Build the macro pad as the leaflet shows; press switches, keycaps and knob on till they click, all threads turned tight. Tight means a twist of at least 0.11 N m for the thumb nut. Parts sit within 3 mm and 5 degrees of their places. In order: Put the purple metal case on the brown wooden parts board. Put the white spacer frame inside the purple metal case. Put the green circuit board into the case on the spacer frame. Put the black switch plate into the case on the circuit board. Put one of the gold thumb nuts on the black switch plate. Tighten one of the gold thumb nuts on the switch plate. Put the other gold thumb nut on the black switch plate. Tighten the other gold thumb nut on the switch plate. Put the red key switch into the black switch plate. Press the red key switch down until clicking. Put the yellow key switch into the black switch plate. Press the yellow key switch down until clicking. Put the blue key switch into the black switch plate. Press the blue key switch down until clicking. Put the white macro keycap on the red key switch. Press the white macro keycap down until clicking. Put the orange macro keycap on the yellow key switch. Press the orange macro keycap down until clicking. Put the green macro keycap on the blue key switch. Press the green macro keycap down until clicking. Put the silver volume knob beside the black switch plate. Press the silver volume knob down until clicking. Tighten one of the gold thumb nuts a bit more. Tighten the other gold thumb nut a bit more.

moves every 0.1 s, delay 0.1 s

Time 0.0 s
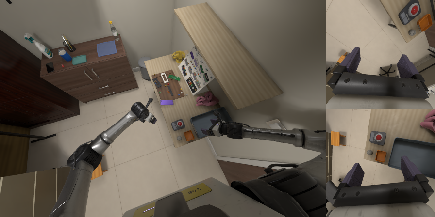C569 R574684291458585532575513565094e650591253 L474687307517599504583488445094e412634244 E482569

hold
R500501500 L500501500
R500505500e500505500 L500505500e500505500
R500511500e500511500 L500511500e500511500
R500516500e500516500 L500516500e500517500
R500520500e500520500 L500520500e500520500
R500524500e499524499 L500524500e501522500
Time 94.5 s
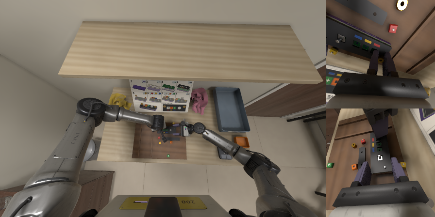C569 R525701283413550504504500600052e616642229 L498702287500600500401500487014e429610287 E500569

L501499500500533500500
hold
hold
hold
L501499500500500500510
L501499500500500500508
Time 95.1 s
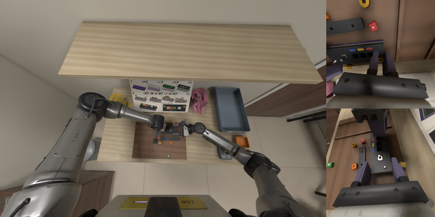C569 R525701283413550504504500600052e616642229 L497702287500600500406500534015e433606290 E500569

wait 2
L499500500
hold
L499498500
L500493500
R500500499500500499510 L500489500
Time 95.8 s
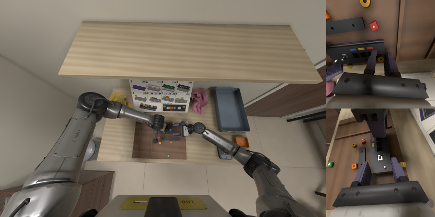C569 R525701283413550504504500600052e616642229 L498701287500600500406500534023e433606290 E500569

L500488500
R500500500 L499489500500499499500
R500500500500499500500 L499489500499497499500
L497491501498491497500
L496494503497484494500
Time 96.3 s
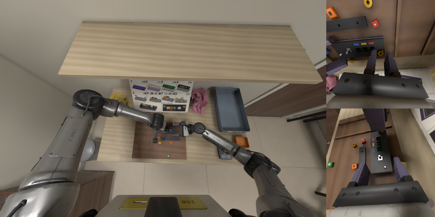C569 R525701283414550503504500600062e616642229 L497695287501600500405501532023e430602291 E500569

L494497504495478492500e477503493
L493498505494473490500e473505490
R500497500 L493498506494470489500
R500490500 L493497506493469489500
R499482499500499499500 L493497505491469489500
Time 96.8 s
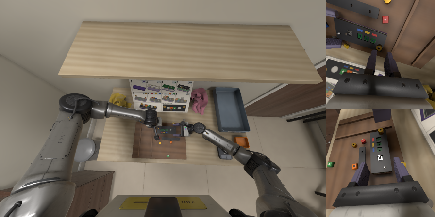C569 R525701283414550503504500600062e616642229 L495693290517598495402517489023e417604287 E500569

R497475497501498496500 L493497506490469489500
R492478494502496492500e512483518 L492497506489470490500
R488487490503494488500 L492496506488470490500
R485495487504492485492 L492496507486471490500
R483501485505491482500 L491496506485471489500
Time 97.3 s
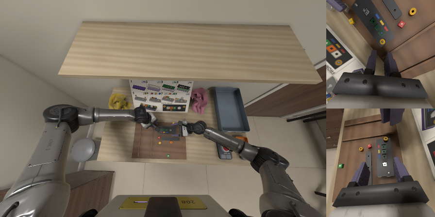C569 R522691281420560500498497600062e621635236 L491691293540591492429525434023e403609278 E500569

R481504483505489478500 L492496506485472489500
R478504481506488474500 L492496506485473490500
R476504481507487472492 L493496506486475491500e487504487
R476503480508486471500 L494497505487478492500e489503489
R478502482507487473492 L495498505490483493500e491503490
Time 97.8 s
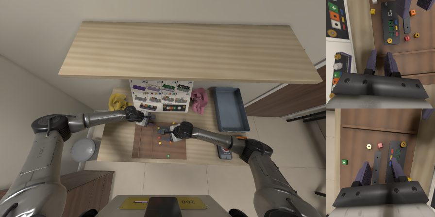C569 R511693271452588494475493596046e609639247 L487689296560580494475511404023e394613269 E500569

R482502484506489477500 L496498503493488495500
R485504486505490480500 L498499502495493497500
R487507488504491482500 L500500500498497498500
R489510491503494487500
R494513495502496492500
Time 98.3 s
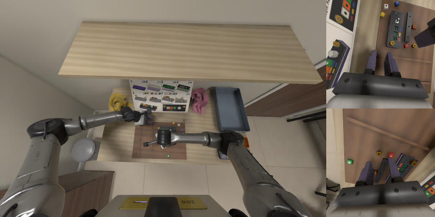C569 R501695263493600499453498588038e586642257 L485688298567574497496499400023e391614266 E500569

R499512497
R500506499
hold
hold
hold
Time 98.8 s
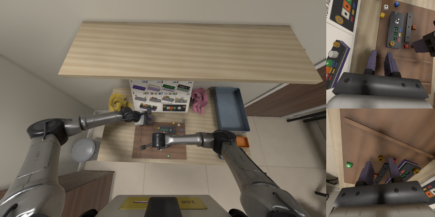C569 R499699262500600500450500587038e580644258 L485688298567574497496500400023e391614265 E500569

hold
hold
L500501500
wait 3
R501507500500500500492
R501513500
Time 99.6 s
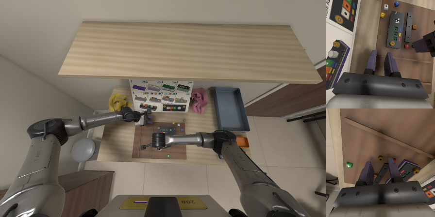C569 R499699262500600500450500587038e581644258 L485688298567574497496500400023e391614265 E500569

R501515500
R500514500
R500512500
R500508500500500500492
R500504500
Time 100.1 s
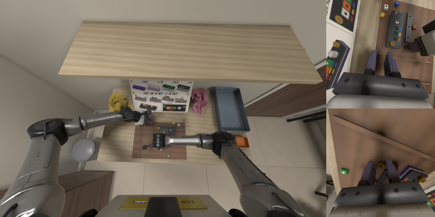C569 R500706262500600500450500587026e580645256 L485688298567574497496500400023e391614265 E500569

R500501500500500500492
hold
R500500500500500500494
hold
R500499500500500500494
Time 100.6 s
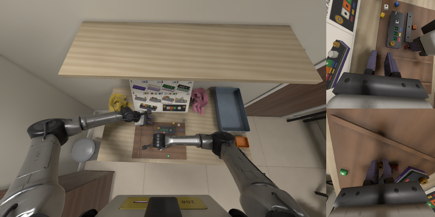C569 R500707262500600500450500587014e580645256 L485688298567574497496500400023e391614265 E500569

R500492500
R500484500
R502477502500496500500
R504475504500492500500
R506481506500487500500
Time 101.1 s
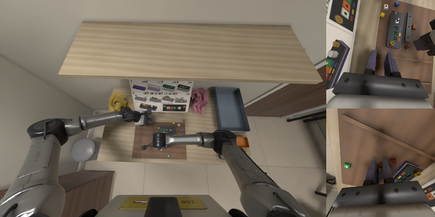C569 R500699262500600500447500585014e581643258 L485688298567574497496500400023e391614265 E500569

R507490506500483499500
R508496507500480499500
R509498509500478500500e508489510
R511499511500474500500
R514500512499470500500 L500500500
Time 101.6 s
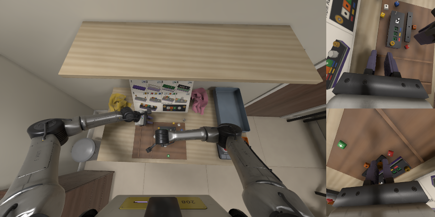C569 R505695266500600501421500561014e585637265 L485688298567574497496500400023e391614265 E500569

R514500513500467500500
R515500514500466500500 L501500500500500500539
R515500513500465500500 L505502496500500497500
R515500514500465500500 L510505491500500494500
R515500513499465500500 L516509484499500490500
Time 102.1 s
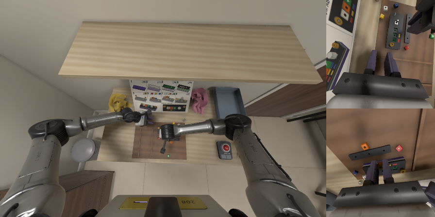C569 R513695273500600501400500503014e590627273 L486689297569572497496500400023e391615265 E500569

R514499513499466500500 L522512479499500486500
R514499513500466500500 L524513477499500484500
R515500513500465500500 L523514478500500485500
R515500513500466500500 L516515484500500490500
R514500514500467500500 L509515491500500494500
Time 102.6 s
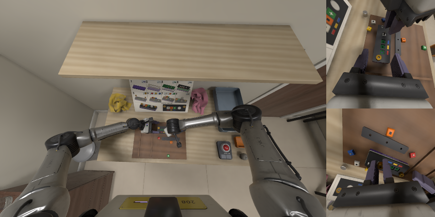C569 R520695280500600500418500442014e594615280 L497695286585553496495500400062e395630254 E500569

R512499513500470500500 L503514498
R510499510500475500500 L501514500
R508500507500481500500 L500512500
R506500505500487500500 L500510500500500500492
L499507500
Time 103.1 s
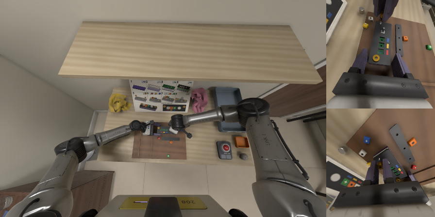C569 R526695285500600500453500412014e596607283 L499703285587550496495500400062e400638248 E500569

R500500500500498500500
hold
hold
L500500500500500500492
hold
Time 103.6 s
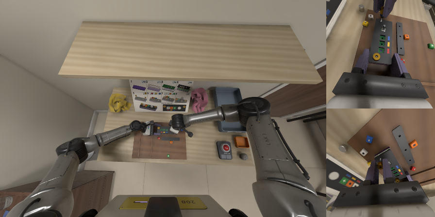C569 R527695286500600500456500410014e596606284 L499704285587550496495500400052e401639247 E500569

R500500500
hold
L501500500500500500492
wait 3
R500505501
R500510501
R500510500
R500508500
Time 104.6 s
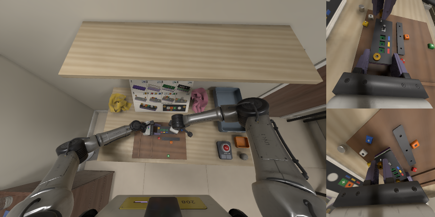C569 R526697286500600500456500410014e596607283 L499704285587550496495500400052e401639247 E500569

R500507500
R500506500500504500500
R500504500500523500500
R500501500500544500500
R500501500500554500500
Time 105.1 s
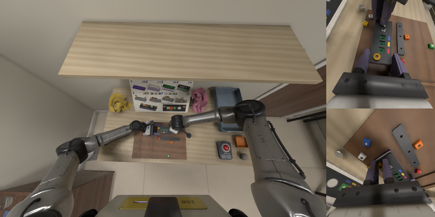C569 R526700286500600500444500417014e596611282 L499704285587550496496500400052e401639247 E500569

R500501500500556500500
R500501500500557500500
R500501499500557500500
R499501499500557500500
R499501499500557500500
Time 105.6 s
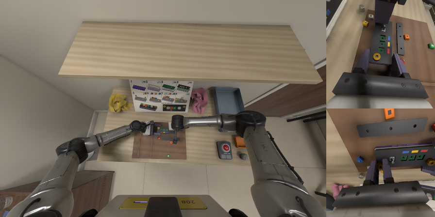C569 R527700286500600500400500504014e600620273 L499704285587550496496500400052e401639247 E500569

R499501499500556500500
R499501499500556500500
R499501500500557500500
R498501500500557501500
R498501500500557501500e498522477
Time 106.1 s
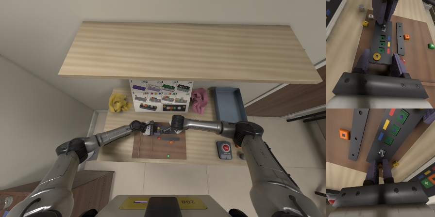C569 R527700286501600500453501588014e601630264 L499704285587550496495500400052e400639247 E500569

R498501500500556500500
R498501500501557500500
R498501500501557501500
R498501500501557501500
R498501501500557501500
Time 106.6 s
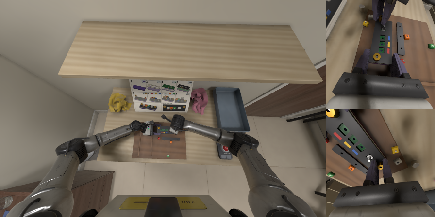C569 R527700286501600500553500585014e600640253 L499704285587550496496500400052e400639247 E500569

R498501501500556501500
R498501501500556500500
R499501501500557500500
R499501501501557500500e490511483
R499501501501557500500e496505493 L500500499
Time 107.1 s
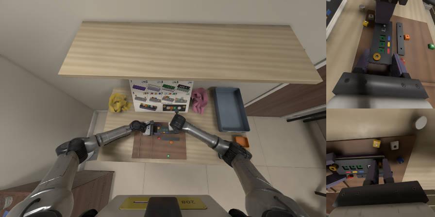C569 R527700286500600499600500498014e594649241 L499704285587550496496500400052e400639247 E500569

R499501501500557500500e499501499
R499501501500557500500e501500501
R500501500501557500500e500500499
R500501500501557500500e496505492
R500501500500553500510
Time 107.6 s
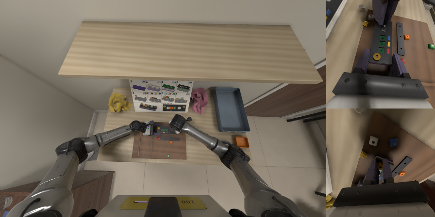C569 R526700286500600500549500413014e593650239 L499704285587550497496500400052e400639247 E500569

R500501500500533500509
hold
R500501500500502500500
hold
hold
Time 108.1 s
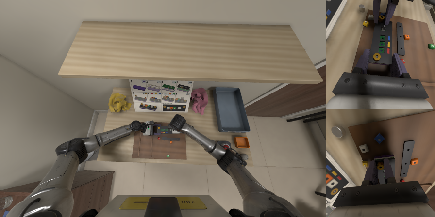C569 R526700286500600500500500400023e590653234 L499704285587550497496500400052e400639247 E500569

hold
hold
R500496500
R500492500500496500500
R500494500500477500500
R501498500500457500500
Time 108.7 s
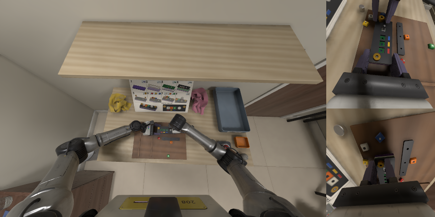C569 R526698286500600500506500400023e590653235 L499704285587550496496500400052e400639247 E500569

R501500500500447500500
R500500499500445500500
R500500499500446500500
R501500500499445500500
R500500500499445500500
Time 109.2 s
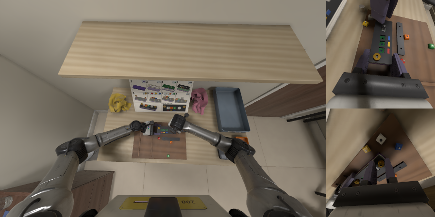C569 R526698286500600500586500449023e598645246 L499704285587550496496500400052e400639247 E500569

R500500500500445500500
R500500499500445501500
R500500500499445500500
R500500500499445500500
R500500500500445500500
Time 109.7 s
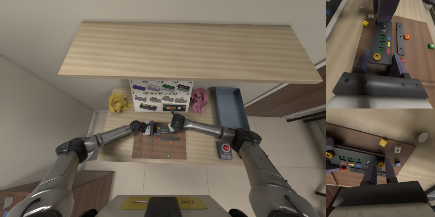C569 R526698286500600500588500547023e601636258 L499704285587550496496500400052e400639247 E500569

R501500499500446500500
R500499500500446500500
R500499500499445500500e499480520
R500500500499445500500
R500500500500445500500
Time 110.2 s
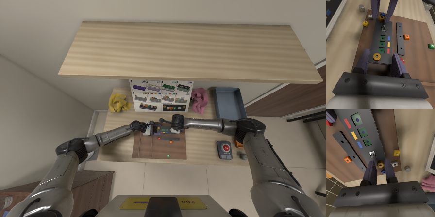C569 R527698286501600500506500600023e602626268 L499704285587550496496500400052e400638247 E500569

R500500499500445501500
R500500500500445500500
R500500500500445500500
R499500500500445500500
R500500500499446500500e490479517
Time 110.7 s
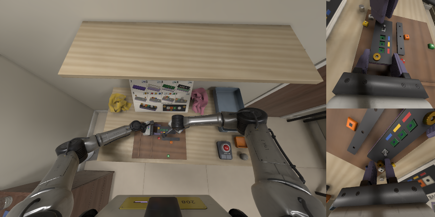C569 R527698286500600501418500557023e599616276 L499703285587550496496500400052e400638247 E500569

R500500500499446500500
R500499500500445500500
R500500499500445500500
R500500500500449500500
R500503500500468500500
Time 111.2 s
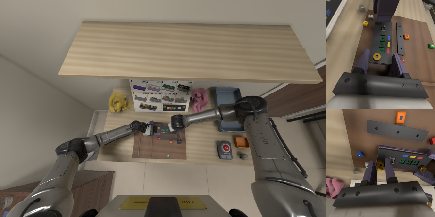C569 R526698286500600500408500461023e594606285 L499704285587550496496500400052e400639247 E500569

R500506499500488500492
R500505499
hold
R500500500
hold
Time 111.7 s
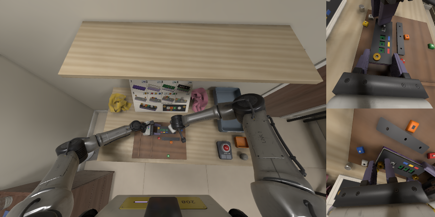C569 R526700286500600500417500444021e592604286 L499704285587550496496500400052e400639247 E500569

R500500499500500500493
hold
R500500500500500500494
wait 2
R500500500500523499500
R500500500500546500500
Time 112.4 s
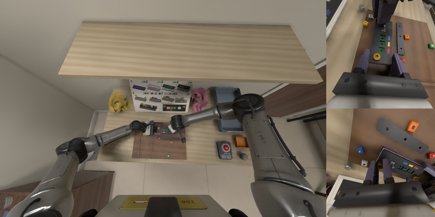C569 R526700286500600500415500447015e592604286 L499704285587550496496500400052e400639247 E500569

R500500499500555500500
R500500499500555500500
R500500500500554500500
R500500500500555500500e508516486
R499500500500555500500
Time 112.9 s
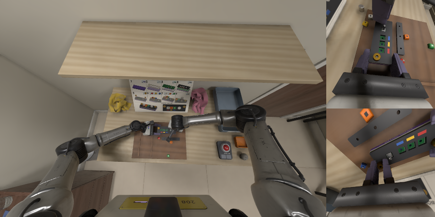C569 R527700286501600500410501543015e597614279 L499704284587550496495500400052e400638247 E500569

R499500500500555501500
R499500500500555501500
R499500500500554500500
R499500500500554500500
R499500500501555500500
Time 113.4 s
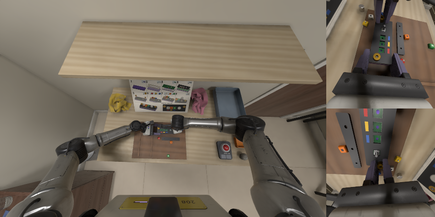C569 R527700286501600499489501599015e601624270 L499704285587550496496500400052e400639247 E500569

R499500500501555500500
R499501501500555500500
R499501501500555500500
R499501501501555500500e499516483
R499501501501555500500
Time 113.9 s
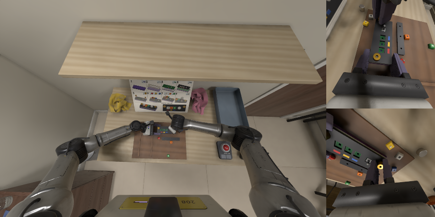C569 R527700286500600499579500561015e601633260 L499704285586550497496500400052e400639247 E500569

R499501501500555500500
R499501501500555500500
R500501501501555500500
R500501501501555500500
R500501501500555500500
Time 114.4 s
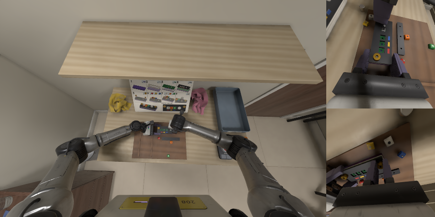C569 R526700286500600500593500464015e599642250 L499704285587550497496500400052e400639247 E500569

R500501500500555500500
R500501500500555500500
R500501500500554500500e492509486
R500501500500551500510
R500501500500532500509e495505493
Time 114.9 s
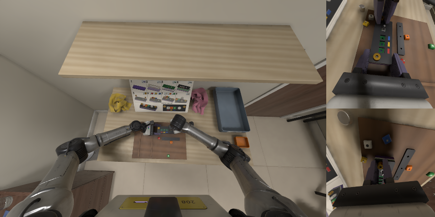C569 R526700286499600500519500402014e593650239 L499704285587550497496500400052e401639247 E500569

R500501499500512500500
hold
hold
R499500500
hold
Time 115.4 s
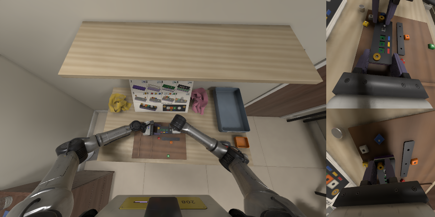C569 R527701286500600500499500400023e592652237 L499704285587550496496500400052e400639247 E500569

hold
hold
R500496499
R500493499500496500500
R500495500500477500500
R500498500500457500500
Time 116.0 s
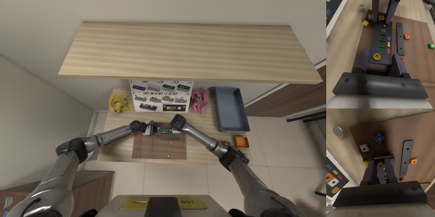C569 R526699286499600500502500400023e593651237 L499704285587550496496500400052e400639247 E500569

R501500500500447500500
R500500499500445500500
R500500500500446500500
R500500500500445500500
R500500500500445500500
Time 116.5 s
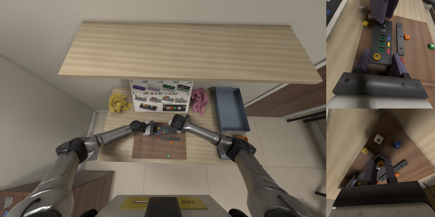C569 R526699286500600500580500441023e599643249 L499704285587550496496500400052e400639247 E500569

R500500499500445500500
R500500500500445500500
R500500500499446500500
R500500500499445500500
R500500499500445500500
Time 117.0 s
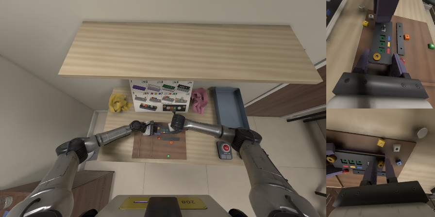C569 R526699286500600500593500538023e601634260 L499704285587550496496500400052e400639247 E500569

R500500499500445500500
R500499499500445500500e499480520
R500499500500445500500
R500500500500445500500
R500500500499446500500
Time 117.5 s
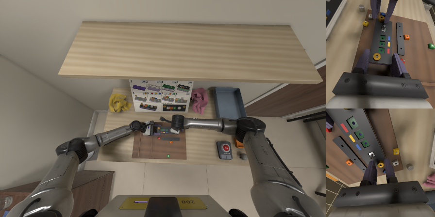C569 R527698286500600500516500599023e601624270 L499704285587550496496500400052e400639247 E500569

R500500500499446500500
R500500500500445500500
R500500500500445500500
R500500500500445500500
R500500500500445500500e490479516
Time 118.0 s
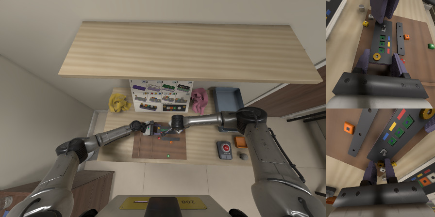C569 R526699286500600500424500566023e598615278 L499704285587550496496500400052e400639247 E500569

R500500499499445500500
R500499500499445500500
R500500500500445500500
R500500500500449500500
R500504500500468500500
